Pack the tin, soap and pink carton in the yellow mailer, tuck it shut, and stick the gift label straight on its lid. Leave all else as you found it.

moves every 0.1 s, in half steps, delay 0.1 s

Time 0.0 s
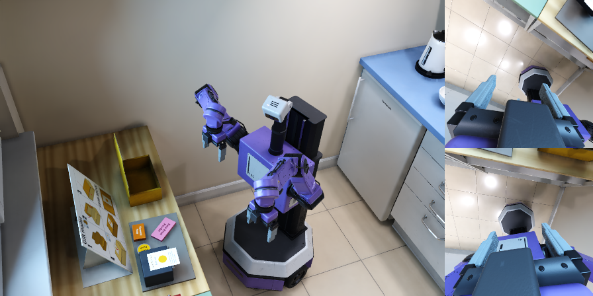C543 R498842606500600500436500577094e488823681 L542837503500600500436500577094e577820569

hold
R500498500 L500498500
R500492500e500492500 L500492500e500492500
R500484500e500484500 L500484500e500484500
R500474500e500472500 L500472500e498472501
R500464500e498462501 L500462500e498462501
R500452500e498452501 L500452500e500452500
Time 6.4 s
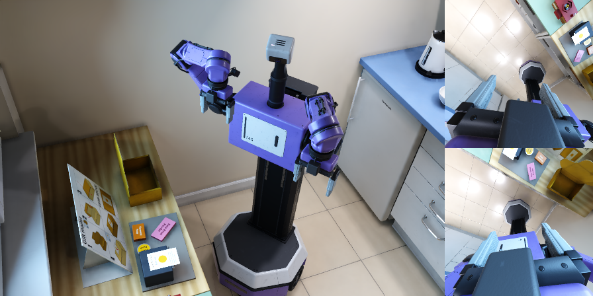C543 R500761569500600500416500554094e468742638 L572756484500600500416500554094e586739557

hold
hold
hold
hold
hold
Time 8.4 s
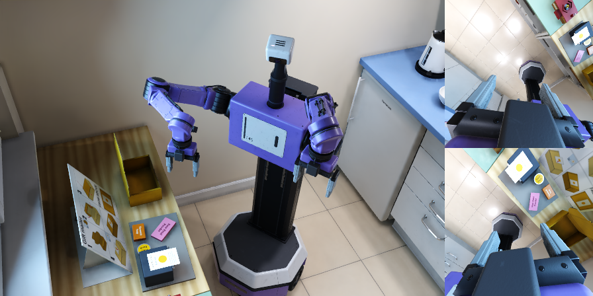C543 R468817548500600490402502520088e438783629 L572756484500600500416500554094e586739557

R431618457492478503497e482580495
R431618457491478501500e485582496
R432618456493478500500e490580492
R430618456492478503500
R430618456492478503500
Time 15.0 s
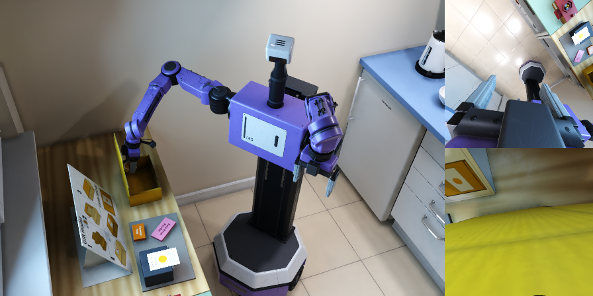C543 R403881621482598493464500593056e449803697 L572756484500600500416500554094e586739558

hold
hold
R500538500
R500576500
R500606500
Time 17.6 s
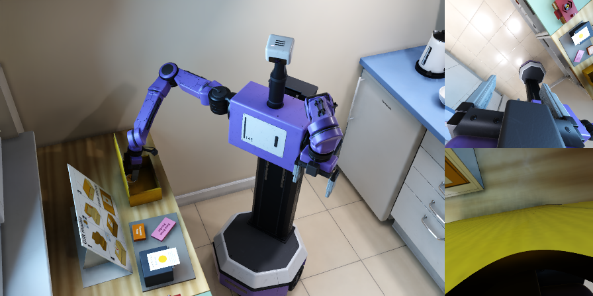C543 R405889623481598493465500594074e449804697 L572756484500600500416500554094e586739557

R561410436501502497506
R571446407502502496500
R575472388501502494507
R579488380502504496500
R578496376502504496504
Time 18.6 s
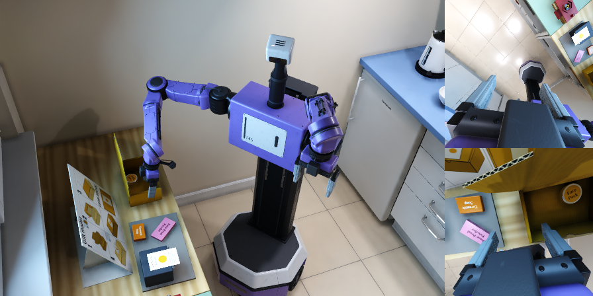C543 R430877581485599496469500595094e434808666 L572756484500600500416500554094e586739557

R510494356e485516354
R490500358501504497500e496514356
R473514362499504496500e507518366
R450534377500506493500e516524379
R437550398500506493500e522530392
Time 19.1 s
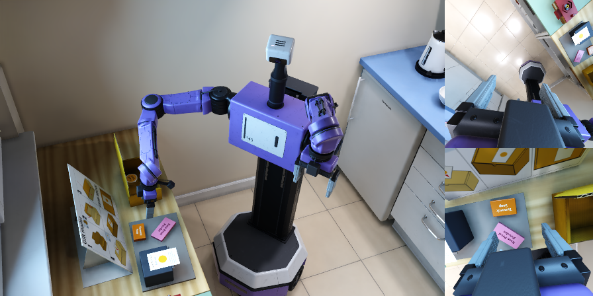C543 R429878554488599497471499596094e433812639 L572756484500600500416500554094e586739557

R447546434
R465528466
hold
hold
hold
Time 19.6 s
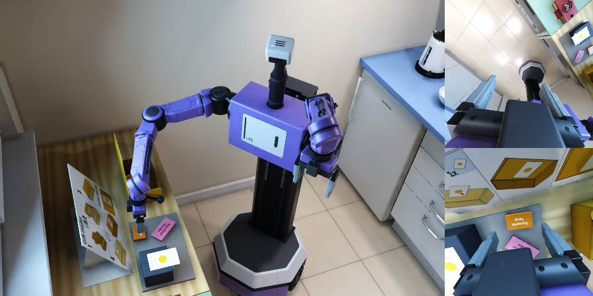C543 R422884546491600498473500596094e435815629 L572756484500600500416500554094e586739557

hold
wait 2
R499500498
hold
R499500498
hold
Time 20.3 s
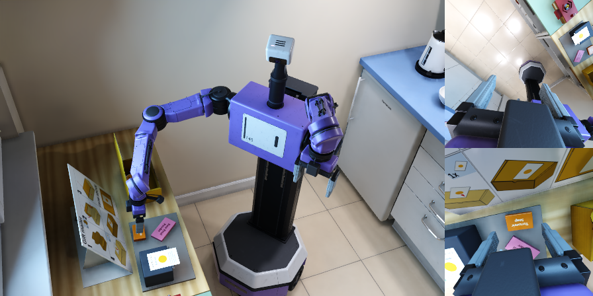C543 R422884546490599497473500596094e435815629 L572756484500600500416500554094e586739557

hold
R501532502500504500500
R501564502500506500500
R502588503
R499588503500504500500e511538488
R501574502
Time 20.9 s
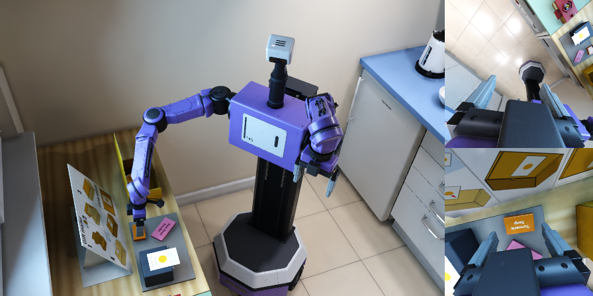C543 R422893546490600498476500597094e436819627 L572756484500600500416500554094e586739557

R501556502
R500536500
R500520500
hold
R500504500
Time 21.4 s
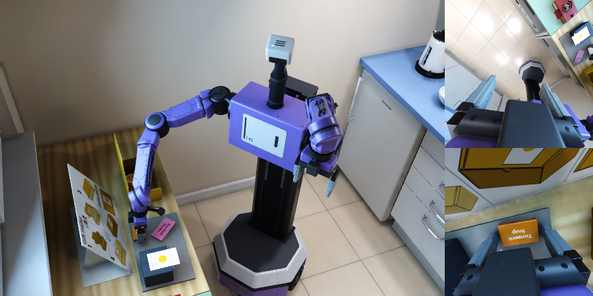C543 R422902546490600498476500597094e438822626 L572756484500600500416500554094e586739557

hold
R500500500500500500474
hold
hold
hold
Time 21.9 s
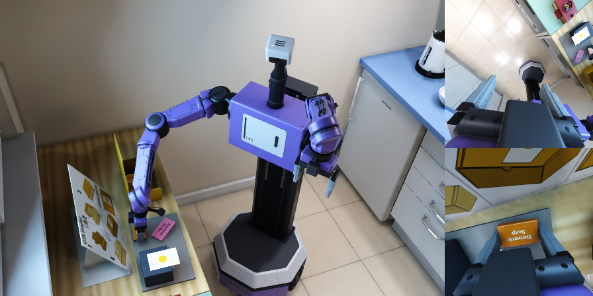C543 R422903546490600498476500597077e438822626 L572756484500600500416500554094e586739557

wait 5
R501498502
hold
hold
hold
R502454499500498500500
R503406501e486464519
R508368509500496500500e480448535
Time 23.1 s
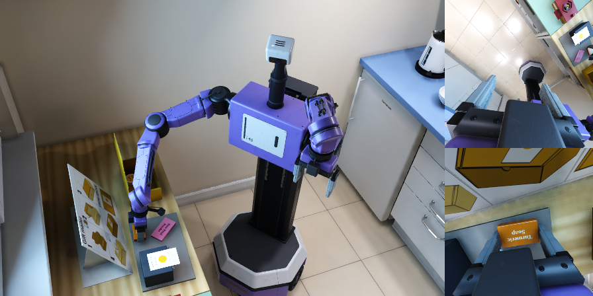C543 R422900546490599498476500597077e437820627 L572756484500600500416500554094e586739557

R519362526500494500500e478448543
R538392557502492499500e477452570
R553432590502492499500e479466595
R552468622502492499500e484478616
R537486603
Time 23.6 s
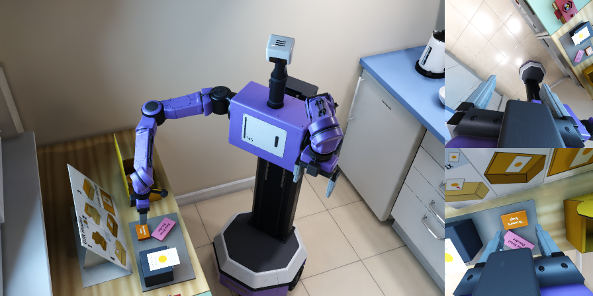C543 R427879554490599497472500596068e432812642 L572756484500600500416500554094e586739557

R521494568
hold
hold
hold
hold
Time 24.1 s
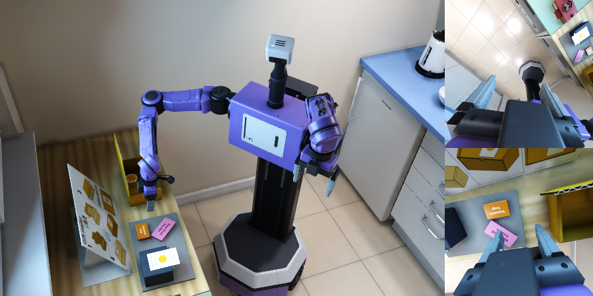C543 R431878565490599497470500595068e432811650 L572756484500600500416500554094e586739557

hold
R490510466500500500513
R477522429500500500526
R469532398
R467534392e517522392
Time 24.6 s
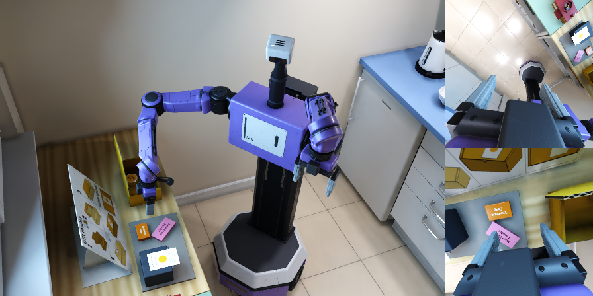C543 R429880560491600497470500595094e432812642 L572756484500600500416500554094e586739557

R476526420e516522420
R486516454
hold
hold
hold
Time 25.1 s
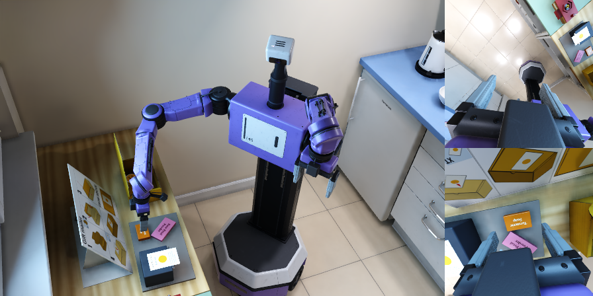C543 R425884547491600497470500595094e434814631 L572756484500600500416500554094e586739557

hold
hold
hold
R502532499500498500500
R502564499
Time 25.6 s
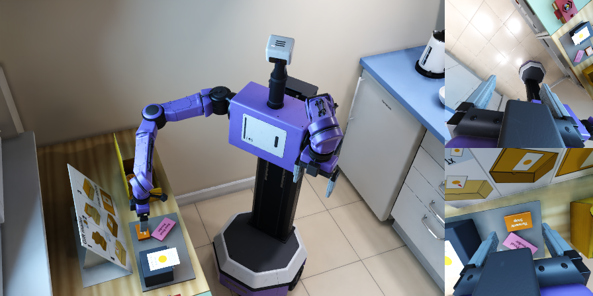C543 R425884547490599497470500595094e434815631 L572756484500600500416500554094e586739557

R502588499
R499588498500498500500e511538488
R502574499
R500556500
R501536502
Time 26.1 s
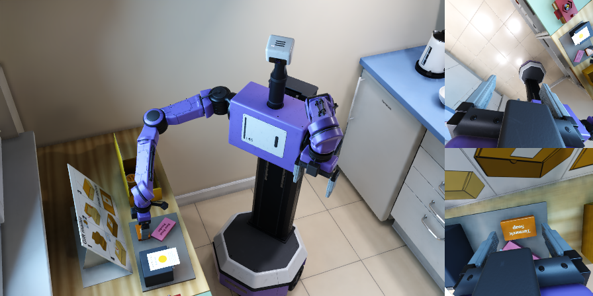C543 R425899547491600497469500595094e436821629 L572756484500600500416500554094e586740557

R501522502
R500510500
hold
hold
R500500500500500500474
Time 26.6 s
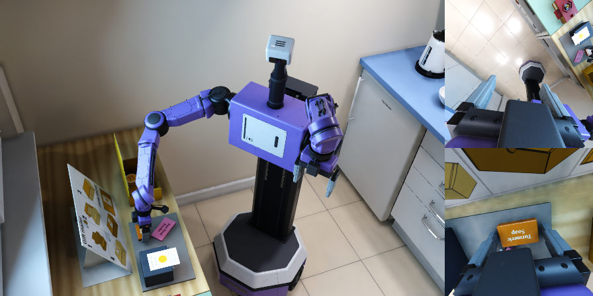C543 R425902547491600497469500595094e437822628 L572756484500600500416500554094e586740557

hold
hold
hold
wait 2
R500456500
R499412503e487466521
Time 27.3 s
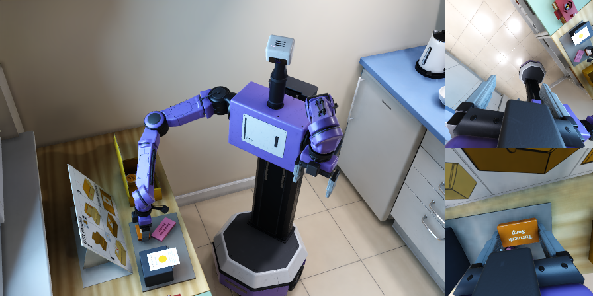C543 R425902547491600497469500595077e437822628 L572756484500600500416500554094e586740557

R503376515e481452537
R506370534500498500500
R509392568
R511422600
R513456628502498499500
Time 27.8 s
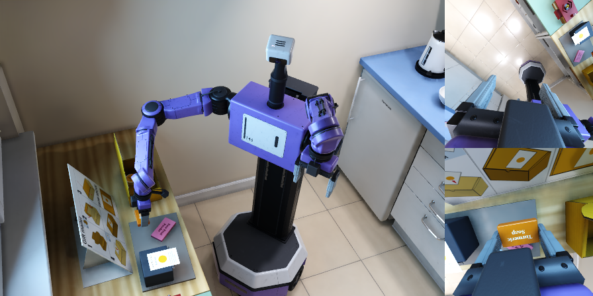C543 R426880555490599496468501595077e432812640 L572756484500600500416500554094e586739557

R515478641e498482638
R511492646502498499500e509486643
R505498648502498499500e520486643
R492502647
R483504648
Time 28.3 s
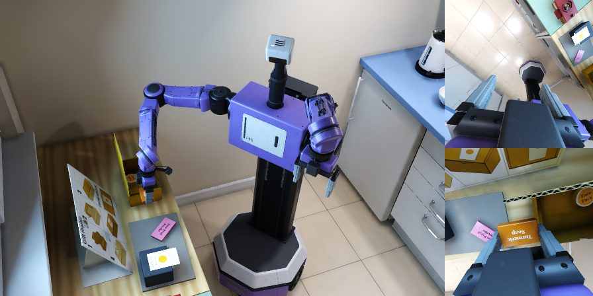C543 R427878582490599496467501594077e434809667 L572756484500600500416500554094e586739557

R474508645
R466510645502498499500
R464512644
R461512644
R460512642
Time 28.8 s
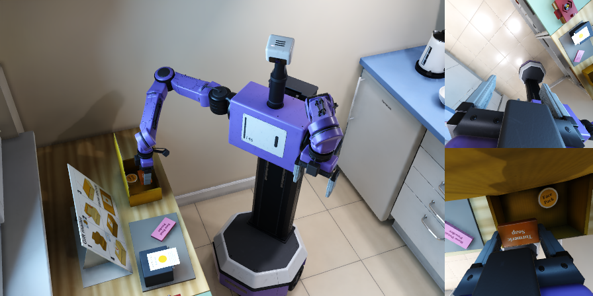C543 R422879607491599496466501594077e442805687 L572756484500600500416500554094e586739557

R461512634e572474579
R473508600
hold
hold
hold
